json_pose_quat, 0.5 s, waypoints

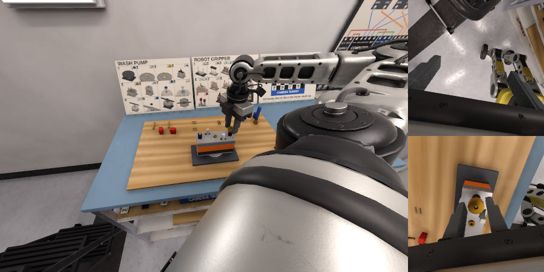R 258 -431 162, 0 0 -100, -94 34 0, 32. L 288 365 388, 0 0 -100, 0 -100 0, 110. Base. Head -51 45. Camera 92 -63 502, 45 -55 -70, -77 -63 0
{"right": {"position": [0.258, -0.431, 0.162], "rotation": [0.001, 0.576, -0.817, 0.001], "gripper": 0.032}, "left": {"position": [0.288, 0.365, 0.388], "rotation": [0.000, 1.000, 0.001, 0.000], "gripper": 0.110}, "base": [0.000, 0.000, 0.000], "head": [-0.885, 0.781]}

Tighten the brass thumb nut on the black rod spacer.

{"right": {"position": [0.259, -0.431, 0.162], "rotation": [0.000, 0.927, -0.375, 0.001]}}
